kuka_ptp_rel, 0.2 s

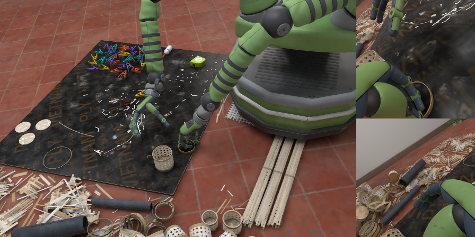R joints 86 78 27 93 -82 -39 55, 496 -516 130, 61 62 -50, 71 -71 0, 116, tips 15 -25 142, 23 106 144, 6 106 144. L joints -51 114 -9 49 -21 3 16, 434 -361 28, -6 10 -99, -53 84 12, 20, tips 15 -23 147, 23 -58 143, 6 -59 144. Torso joints 17. Camera 1305 38 1101, -64 -34 -69, -37 92 -11

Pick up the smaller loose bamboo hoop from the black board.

R: GRIP(115.9)
L: GRIP(21.9)
L: SET_index({index_x 0.9, index_y -1.7, index_z 0.7})
